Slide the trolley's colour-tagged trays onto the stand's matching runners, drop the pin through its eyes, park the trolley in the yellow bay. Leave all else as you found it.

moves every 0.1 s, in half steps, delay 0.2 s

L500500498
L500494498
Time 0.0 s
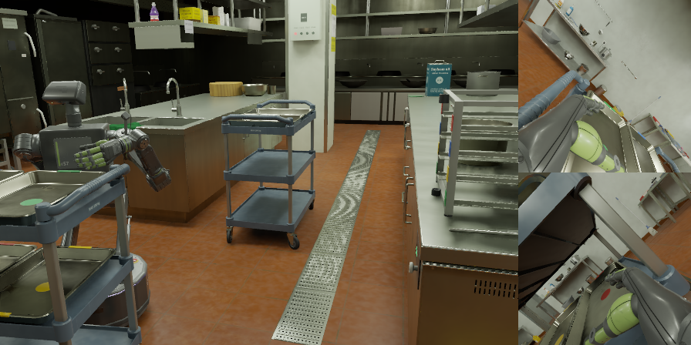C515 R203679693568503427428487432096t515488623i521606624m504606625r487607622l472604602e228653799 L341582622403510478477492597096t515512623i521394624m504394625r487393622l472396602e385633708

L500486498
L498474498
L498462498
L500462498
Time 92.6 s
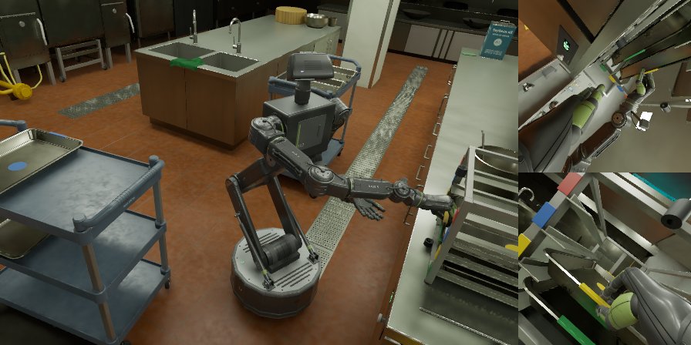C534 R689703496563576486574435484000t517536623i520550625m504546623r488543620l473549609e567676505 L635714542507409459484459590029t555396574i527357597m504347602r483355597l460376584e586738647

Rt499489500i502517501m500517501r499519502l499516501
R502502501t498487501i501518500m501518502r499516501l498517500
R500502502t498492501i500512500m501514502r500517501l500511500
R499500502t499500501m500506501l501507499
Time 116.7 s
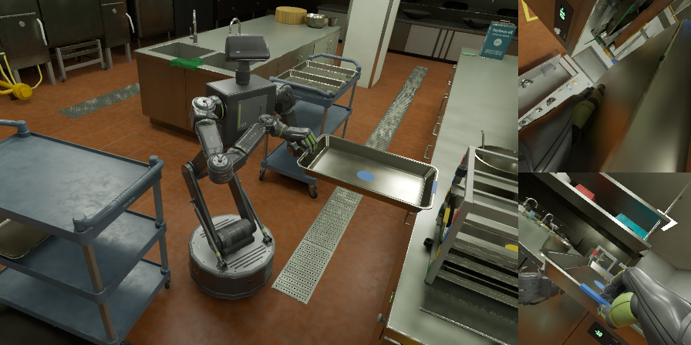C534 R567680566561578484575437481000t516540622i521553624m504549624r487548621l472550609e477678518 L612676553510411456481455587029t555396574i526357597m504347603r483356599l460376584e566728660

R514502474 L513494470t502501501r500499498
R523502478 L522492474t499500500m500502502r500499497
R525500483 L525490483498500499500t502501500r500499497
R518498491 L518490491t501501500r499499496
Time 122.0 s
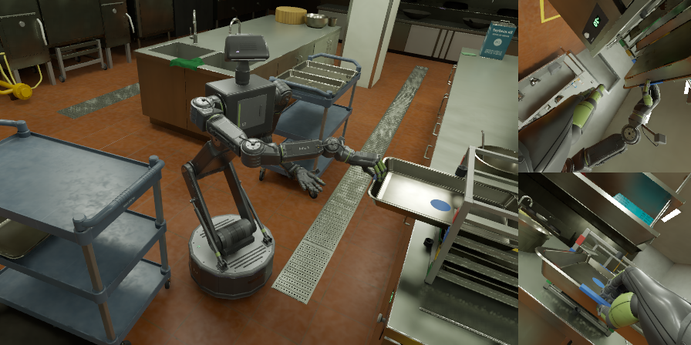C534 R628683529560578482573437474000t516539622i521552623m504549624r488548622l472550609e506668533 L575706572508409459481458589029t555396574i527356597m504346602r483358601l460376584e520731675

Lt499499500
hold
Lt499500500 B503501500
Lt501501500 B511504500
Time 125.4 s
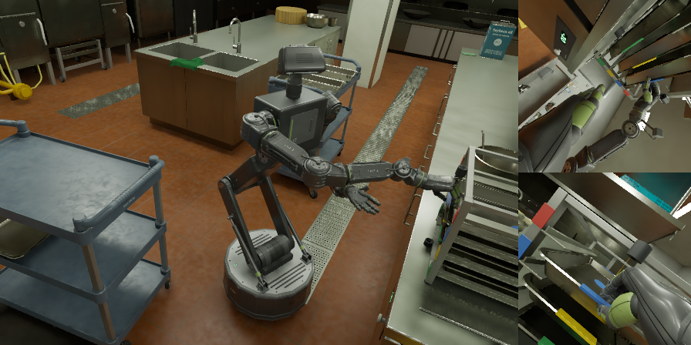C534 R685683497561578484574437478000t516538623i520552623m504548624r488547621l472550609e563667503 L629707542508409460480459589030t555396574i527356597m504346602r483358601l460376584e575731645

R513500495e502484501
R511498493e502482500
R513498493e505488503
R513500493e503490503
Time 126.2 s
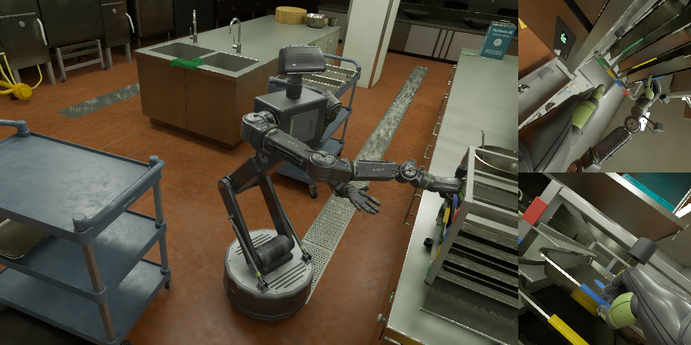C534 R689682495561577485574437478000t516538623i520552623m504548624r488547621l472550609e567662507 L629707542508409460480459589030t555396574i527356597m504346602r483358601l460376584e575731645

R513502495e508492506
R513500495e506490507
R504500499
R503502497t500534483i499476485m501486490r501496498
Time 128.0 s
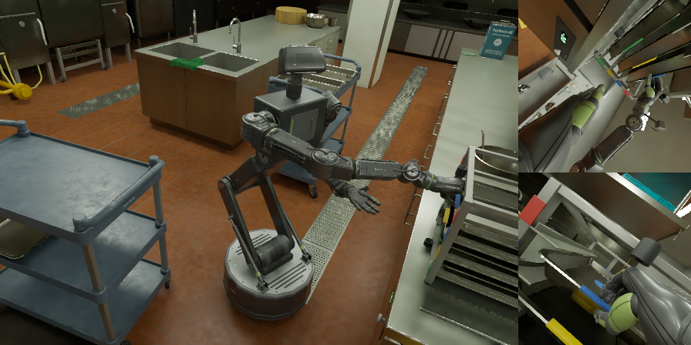C534 R691682495561577485574437478022t515526624i521564625m505563624r488562621l472564609e569661509 L629707542508409460480459589030t555396574i527356597m504346602r483357601l460376584e575731645

R492492502t500502500i500501500
R480486511
R460484520
R439498528
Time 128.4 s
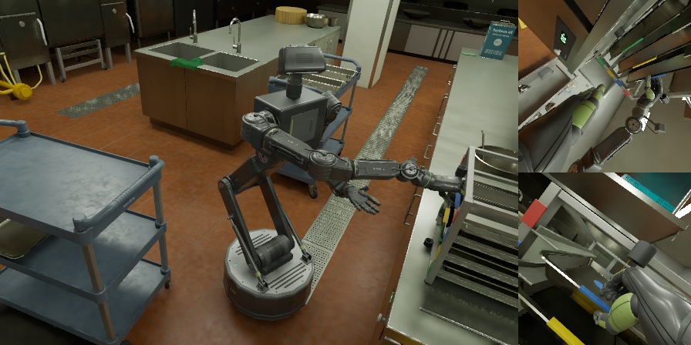C534 R689681495561577485574437478026t515526624i521567625m504567625r487567621l472570609e567661507 L629707542508409460480459589030t555396574i527356597m504346602r483357601l460376584e575731645

R423518530
R418540527e426544451
R421558520
R441552513
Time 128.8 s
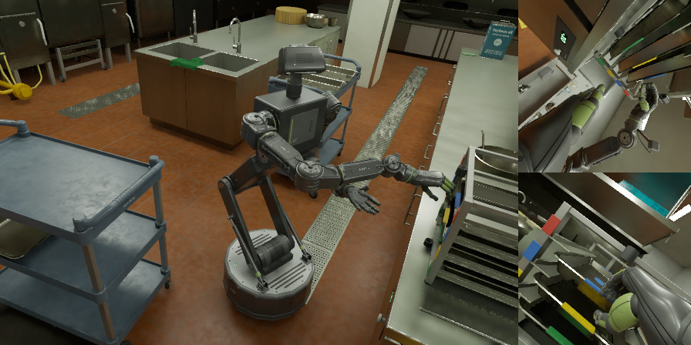C534 R674682501562577484574436478026t515526624i521567625m504567625r487567621l472570609e555667497 L628707542508409460480459589030t555396574i527356597m504346602r483357601l460376584e575731645

R477526506
R500508502
hold
hold
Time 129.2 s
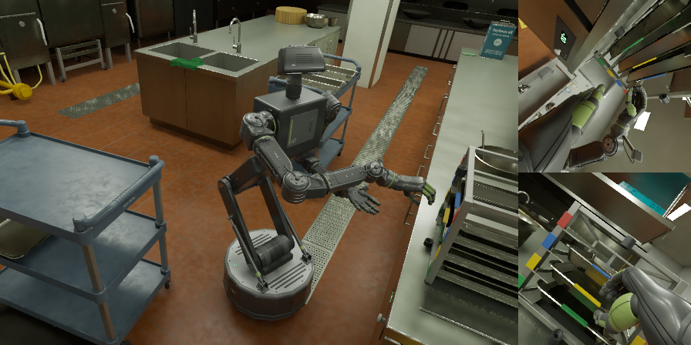C534 R663689503562577484574436478026t515526624i521567625m504567625r487567621l472570609e544675492 L628707542508409460480459589030t555396574i527356597m504346602r483357601l460376584e575731645

hold
hold
R505504497
R507506496
hold
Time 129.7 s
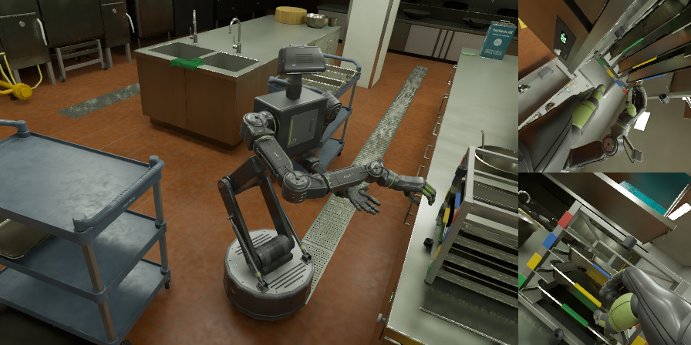C534 R663689503561577485574437478026t515526624i521567625m504567625r487567621l472570609e545675492 L629707542508409460480459589030t555396574i527356597m504346602r483357601l460376584e575731645

hold
hold
B499499499
B495498497
B489496495
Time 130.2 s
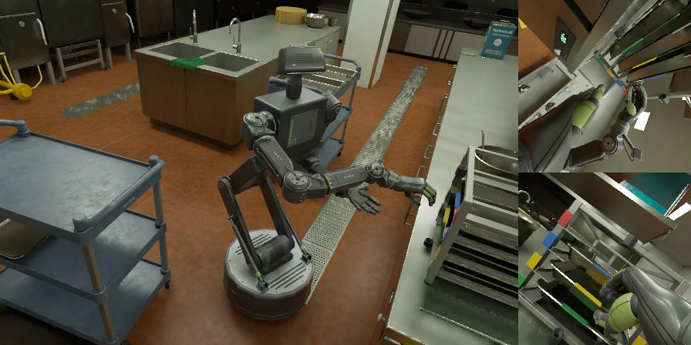C534 R664690503561578485575437478026t515526624i521567625m504567625r487567621l472570609e545675492 L629707542508409460480459589030t555396574i527356597m504346602r483357600l460376584e575731645

B483493492
B477490489
B472488486
B467487484
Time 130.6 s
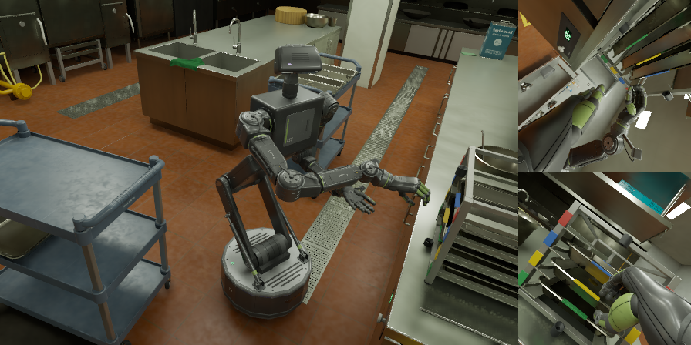C534 R657690504561578483574437477026t515526624i521567625m504567625r487567621l472570609e539675494 L622707543507409459482459589030t555396574i527356597m504346602r483357600l460376584e572731646

B463485482
B459483480
B454482478
B450481476
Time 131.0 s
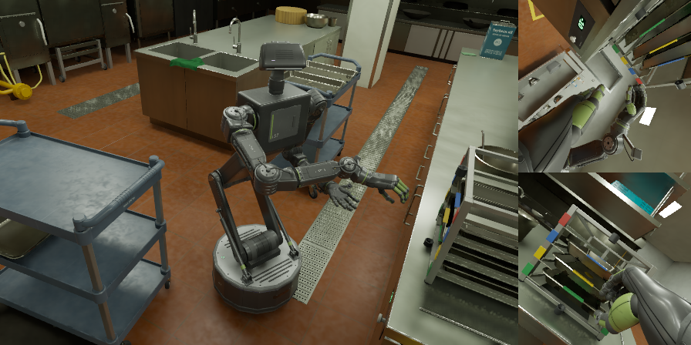C534 R640690505560578481573437474026t515526624i521567625m504567625r487567621l472570609e520675501 L607707546505409459486459590030t555396574i527356597m504346602r483357600l460376584e560731652

R502500501 B447479474
B443477472
B440476470
B439476470
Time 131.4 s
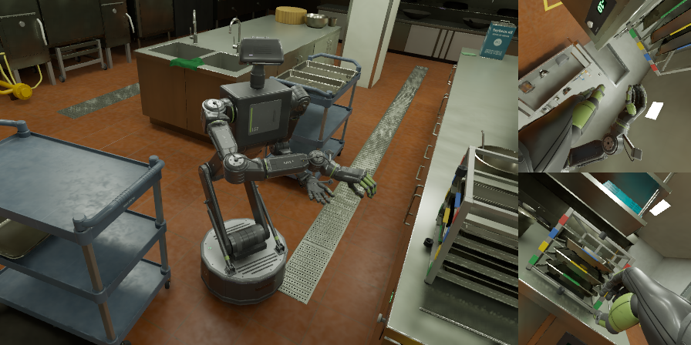C534 R609690511558578476571437468026t515526624i521567625m504567625r487567621l472570609e493675515 L579707554502409459494459591030t555396574i527356597m504346602r483357600l460376584e544731662

B436475468
B434474468
B432474467
B433474467
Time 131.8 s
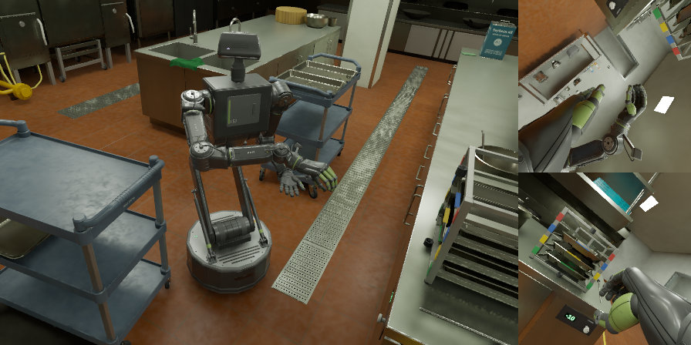C534 R574691519556578470567437461026t515526624i521567625m504567625r487567621l472570609e459675534 L549707565498409459503459591030t555396574i527356597m504346602r483357600l460376584e524731677

B432474467
B433474468
B433474467
B435475468
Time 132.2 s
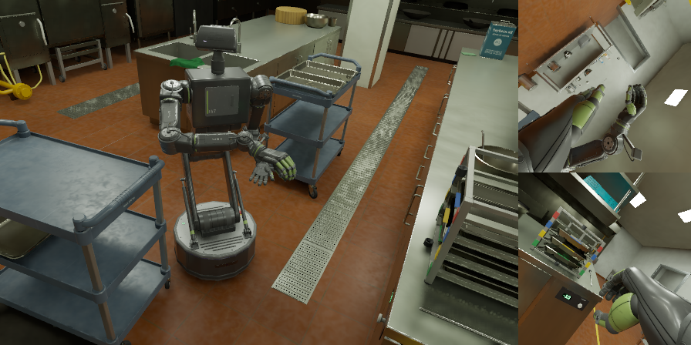C534 R542690531553578466563437455026t515526624i521567625m504567625r487567621l472570609e425675559 L521707579494409459511459591030t555396574i527356597m504346602r483357600l460376584e504731694

B436475469
B439476470
B442477471
B445478473
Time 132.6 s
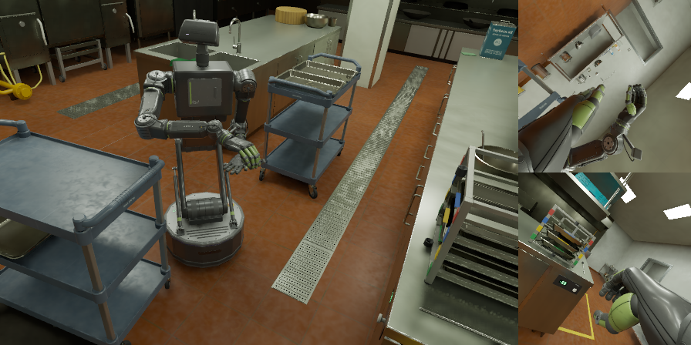C534 R508690547549578460559437449026t515526624i521567625m504567625r487567621l472570609e394675587 L492707597490409460520459589030t555396574i527356597m504346602r483357600l460376584e486731713

B448479475
B451480476
B455482478
B459484480
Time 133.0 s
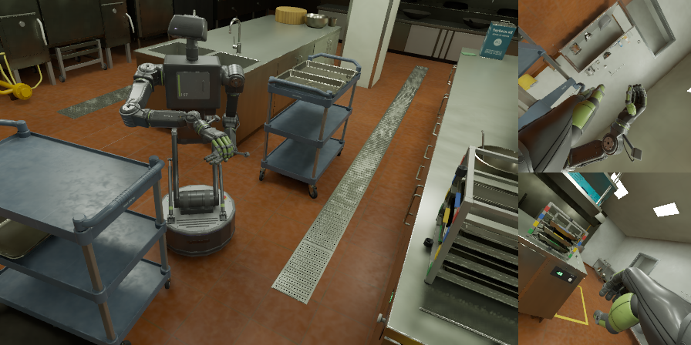C534 R477690566545578456554437444026t515526624i521567625m504567625r487567621l472570609e370675613 L466707617486409461528459587030t555396574i527356597m504346602r483357600l460376584e472731731

B464486482
B469487485
B475489488
B480492490
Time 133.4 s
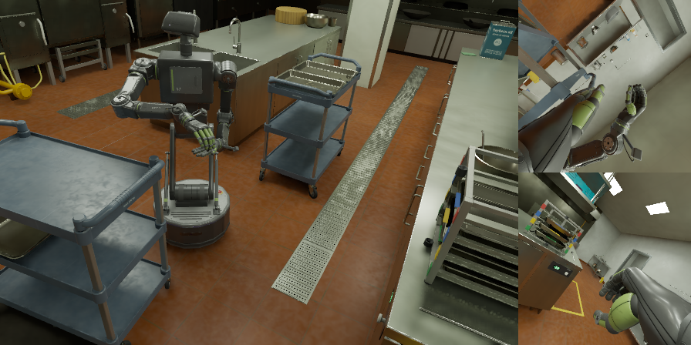C534 R459690579542578453550437441026t515526624i521567625m504567625r487567621l472570609e354675634 L451707631484409462533459585030t555396574i527356597m504346602r483357600l460376584e463731745

B485494492
B490496495
B495498498
B498497495
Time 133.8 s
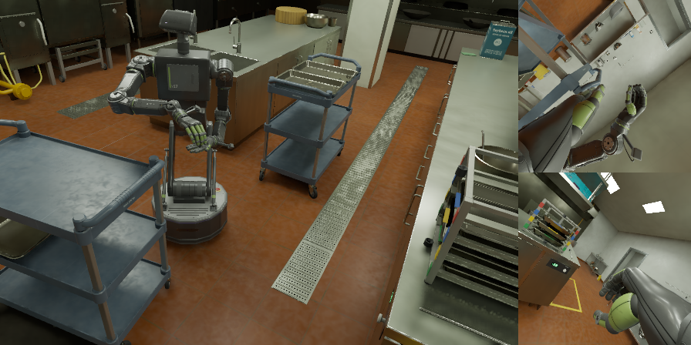C534 R450690586541578452548437439026t515526624i521567625m504567625r487567621l472570609e346675644 L444707638483409462535459584030t555396574i527356597m504346602r483357600l460376584e459731752

B497491487
B494484476
B491477465
B488471456
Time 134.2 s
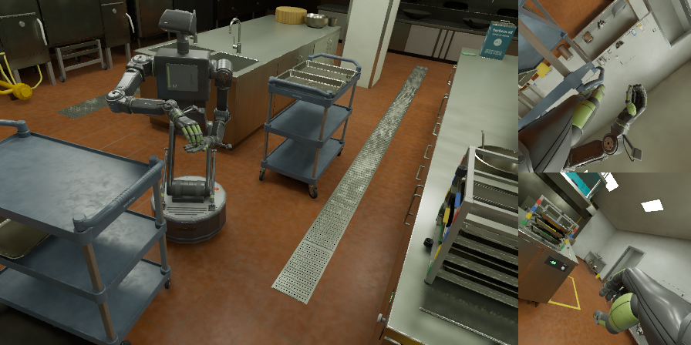C534 R445691585539578451547437438026t515526624i521567625m504567625r487567621l472570609e342675647 L440707637482409463538459583030t555396574i527356597m504346602r483357600l460376584e457731753

B485465447
B483460440
B482456433
B480454428
